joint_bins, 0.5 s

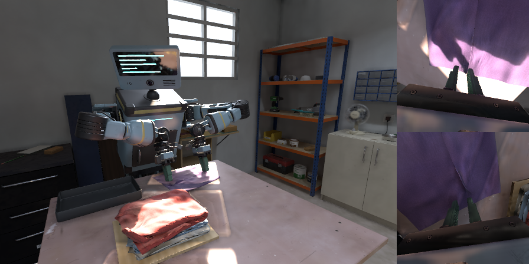R joints 123 20 -108 131 66 -80 23, 378 -50 910, 34 1 -94, 94 2 34, 21. L joints 124 41 -113 140 65 -79 14, 373 161 905, 30 4 -95, -95 -1 -30, 21. Torso joints 425. Base. Camera 1205 -397 1330, -83 52 -22, 53 85 -2

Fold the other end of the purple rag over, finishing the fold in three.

132 134 147 136 180 129 119 60 137 114 143 126 193 116 126 59 128 128 128 128
